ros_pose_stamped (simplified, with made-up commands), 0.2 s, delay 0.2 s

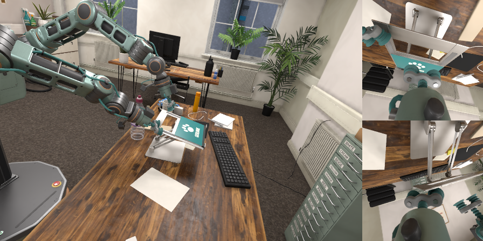R 755 132 804, 75 39 -53, -42 91 8, 0. L 766 251 854, 46 2 -89, -8 100 -2, 40. Camera 942 -505 1191, -15 88 -45, 96 24 15
right_pose: {position: {x: 0.7553, y: 0.1323, z: 0.8045}, orientation: {x: -0.170, y: 0.859, z: 0.136, w: 0.463}}
right_gripper: {position: 0.0000}
left_pose: {position: {x: 0.7656, y: 0.2505, z: 0.8536}, orientation: {x: -0.040, y: 0.970, z: 0.000, w: 0.239}}
left_gripper: {position: 0.0400}

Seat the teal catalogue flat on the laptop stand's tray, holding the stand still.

right_pose: {position: {x: 0.7323, y: 0.1139, z: 0.8368}, orientation: {x: -0.173, y: 0.860, z: 0.135, w: 0.461}}
right_gripper: {position: 0.0400}
left_pose: {position: {x: 0.7358, y: 0.2570, z: 0.8724}, orientation: {x: -0.040, y: 0.971, z: 0.001, w: 0.234}}
